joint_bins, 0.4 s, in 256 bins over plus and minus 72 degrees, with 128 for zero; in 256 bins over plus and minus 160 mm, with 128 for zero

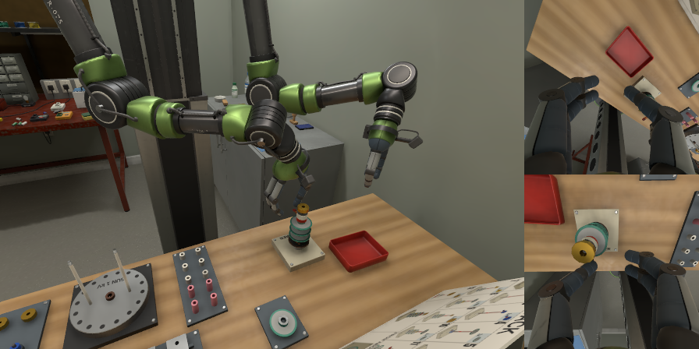R joints -50 13 82 30 -67 129, 375 207 163, 0 0 -100, 9 -100 0, 39, tips 0 -29 146, 12 26 146, -12 26 146. L joints 42 3 104 42 -107 96, 415 428 221, 0 0 -100, 57 -82 0, 36, tips 0 27 146, 12 -26 147, -12 -26 147. Torso joints 830. Base. Camera 822 -76 561, -78 37 -51, 41 91 3

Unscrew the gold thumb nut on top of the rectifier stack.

129 141 109 129 132 124 74 128 129 128 128 128 128 128 128 128 129 128 128 128 128 128 72 128 128 128 128 128 128 128 128 128 128 128 128 128
